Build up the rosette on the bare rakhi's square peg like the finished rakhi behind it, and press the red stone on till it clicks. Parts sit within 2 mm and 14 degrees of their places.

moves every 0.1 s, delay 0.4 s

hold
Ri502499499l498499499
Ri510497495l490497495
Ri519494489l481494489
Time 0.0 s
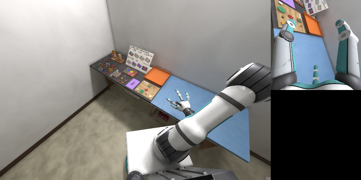C552 R594672360490532594600504509158t500410647i585472647m553573647r447573647l415472647e590552295

Ri518494489l482494489
Ri516495489l484495489
Ri512496491l488496491
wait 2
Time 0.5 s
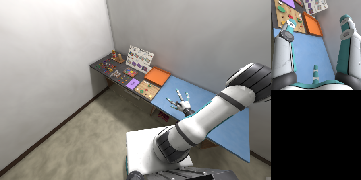C552 R594672360490532594600504509158t500410647i601467638m553573647r447573647l399467638e590552295

R499500500500499499500
R496501503499494496500t500504500m498497500r502497500
R492502507497488492500t500507500m496494500r504494500
R487504512495479485500t500510500m494492500r506492500
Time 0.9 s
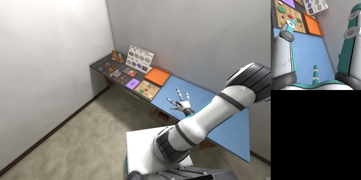C552 R594672360490532594600504509158t500410647i612463630m553573647r447573647l388463630e590552295

R483506516494472479500t500510500m494492500r506492500
R483506516495470476500t500509500m494492500r506492500
R483506515495469475500t500507500m494492500r506492500
R484505514496469475500t500505500m494491500r506491500
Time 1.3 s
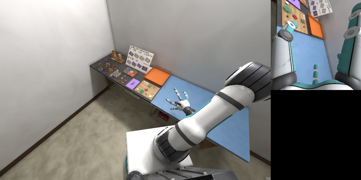C552 R592673363481536591597496522152t500416647i613463629m549568647r450568647l387463629e589551295

R484504514497469474500t500505500m494491500r506491500
R485504514498470474500t500506500m494491500r506491500
R484504514498470474500t500507500m493491500r507491500
R484504513499470474500t500508500m493491500r507491500
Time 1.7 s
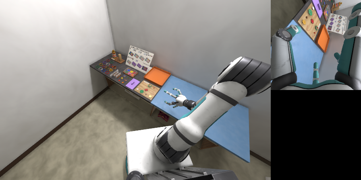C552 R583678370457556571564464568125t500428647i613463629m541556647r459556647l387463629e581548300

R484504513501470475500t500508500m493491500r507491500
R484505513501469475500t500508500m493491500r507491500
R484505513502469475500t500508500m493491497r507491497
R483504512503469476500t500509500m493490493r507490493
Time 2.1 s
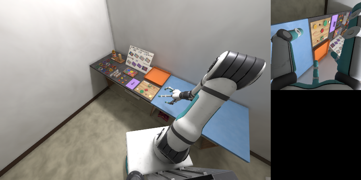C552 R577680375455574550516451586105t500435647i613463629m534547647r466547647l387463629e574546303

R483504512503469477500t500510499m494491490r506491490
R482505513504468478500t500510499m497496494r503496494
R481507514505468478500t500511495m499498496r501498496
R481507514505468479500t500511492
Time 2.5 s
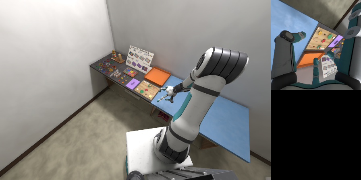C552 R570683380467588533457454578080t500445647i613463629m526536645r474536645l387463629e565545306

R480507514505467480500t500506498m498498499r502498499
R479508516506466481500t500506500i498501502m496494497r504494497l502501502
R477509518506466483500t500502497i500501500m500501500r500501500l500501500
R474509520505466485500t500503496i499500500m499499499r501499499l501500500
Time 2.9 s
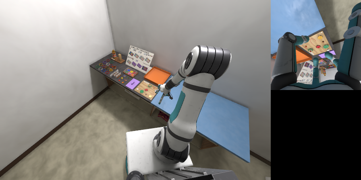C552 R563686387484595527413474542059t500458644i613463629m521529637r479529637l387463629e556545310

R471511522504467486500t500499497i501499499m502503501r498503501l499499499
R470512523501470489500t500499498i501499499l499499499
R471513524497474492500
R472513524493477494500
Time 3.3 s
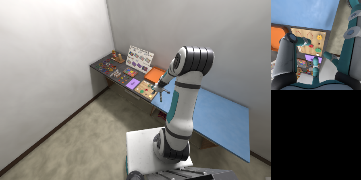C552 R553690395496595530401499490051t500465640i612464630m519527636r481527636l388464630e549547316

R471514524490480496500
R471515525488483497500
R472516524488487497500
R475519521489491498500
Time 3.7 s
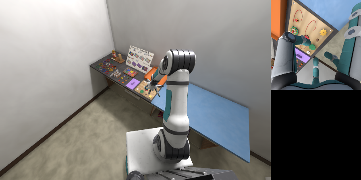C552 R540696406498596527416513448054t500465637i613463629m521528636r479528636l387463629e542554324

R478521518491494499500
R483519515494497499500
R488515511497498500500
R492510506
